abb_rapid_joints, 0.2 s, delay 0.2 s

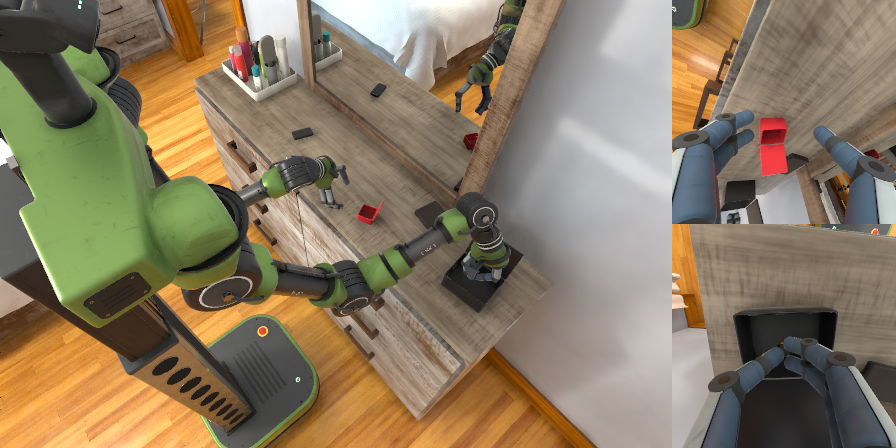R joints 14 30 83 -36 -94 -123, 629 -422 1066, -1 1 -100, -18 98 1, 0, tips 0 -9 145, 12 8 147, -12 7 146. L joints -31 0 118 -36 -72 -117, 531 25 1058, 37 -20 -91, 84 49 24, 65, tips 0 42 145, 12 -40 147, -12 -40 147. Torso joints 753. Camera 46 -589 2055, 33 45 -83, 78 -63 -2
T_ROB_R: MoveAbsJ [13.9,30.3,83.3,-35.6,-94.1,-123.2], vmax, fine, tool0;
T_ROB_R: g_MoveTo 0.0;
T_ROB_R: Set_thumb [0.0,-8.7,145.1];
T_ROB_R: Set_index [11.5,8.2,146.8];
T_ROB_R: Set_middle [-11.5,7.1,146.0];
T_ROB_L: MoveAbsJ [-31.2,-0.3,118.0,-36.3,-72.3,-117.0], vmax, fine, tool0;
T_ROB_L: g_MoveTo 65.1;
T_ROB_L: Set_thumb [0.0,41.7,145.5];
T_ROB_L: Set_index [11.5,-40.5,146.7];
T_ROB_L: Set_middle [-11.5,-40.5,146.7];
Set_torso [752.7];

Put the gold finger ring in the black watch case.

T_ROB_R: MoveAbsJ [14.0,30.8,81.9,-36.6,-94.4,-121.0], vmax, fine, tool0;
T_ROB_R: Set_thumb [0.0,-1.2,141.5];
T_ROB_R: Set_index [11.5,-0.2,143.3];
T_ROB_R: Set_middle [-11.5,2.6,144.0];
T_ROB_L: MoveAbsJ [-31.1,-0.3,117.9,-36.3,-72.5,-117.1], vmax, fine, tool0;
T_ROB_L: g_MoveTo 65.2;
T_ROB_L: Set_thumb [0.0,42.4,145.4];
T_ROB_L: Set_index [11.5,-40.7,146.7];
T_ROB_L: Set_middle [-11.5,-40.7,146.8];
